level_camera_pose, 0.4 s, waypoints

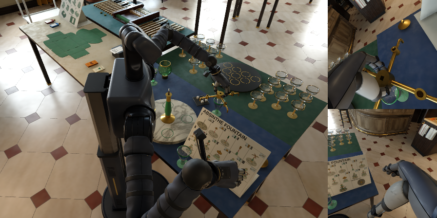R 187 672 415, -3 87 50, 100 1 4, 96, tips 15 -12 123, 21 106 124, 4 106 125, -13 107 122, -28 104 102. L 372 975 1140, 0 100 0, -85 0 53, 34, tips 15 -22 124, 24 -71 125, 6 -72 125, -10 -43 56, -22 -42 51. Base. Camera 1193, 1 70 72, 100 -2 0
R547668354497587550600501504096t500500500i500500500m500500500r500500500l500500500 L593744535500600500415500553034t500500500i500500500m500500500r500500500l500500500 B500500500

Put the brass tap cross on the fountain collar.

R546668354497587550600500504096 L593743535500600500415500553019t502472491i498515496m500514495 B486498637
